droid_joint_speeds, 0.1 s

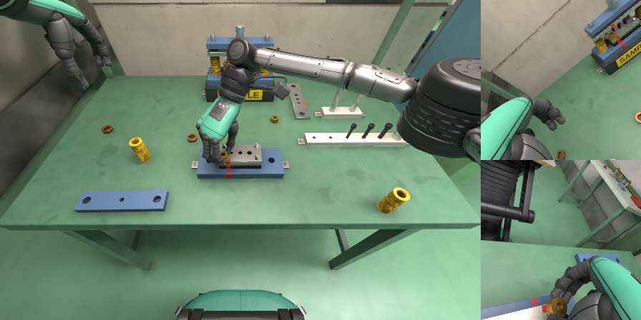R joints 93 14 -93 69 124 -83 -89, 459 41 75, 0 -2 -100, -77 64 -1, 18, tips 15 31 124, 24 63 125, 6 65 125, -10 40 63, -21 39 57. L joints 96 71 -67 113 -106 83 -140, 517 287 260, -1 0 -100, -100 0 1, 71, tips 15 -4 124, 24 -89 125, 6 -89 125, -10 -40 66, -21 -39 59. Torso joints 235. Base. Head 0 44. Camera 139 0 459, 62 0 -79, 0 -100 0

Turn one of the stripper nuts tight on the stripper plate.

[0.18, 0.70, -0.22, 1.14, -0.55, 1.47, 2.25, 0.97, 0.000, 0.000, 0.000, 0.000, 0.000, 0.000, -0.006, -0.013, 0.005, 0.000, 0.000, 0.000, 0.000, 0.000, 0.000, 0.00, 0.00, 0.00, -0.01, 0.00, 0.00, 0.00, 0.27, 0.000, 0.000, 0.000, 0.000, 0.000, 0.000, 0.000, 0.000, 0.000, 0.000, 0.000, 0.000, 0.000, 0.000, 0.000, 0.000, 0.000, 0.000, 0.00, 0.00, 0.00]
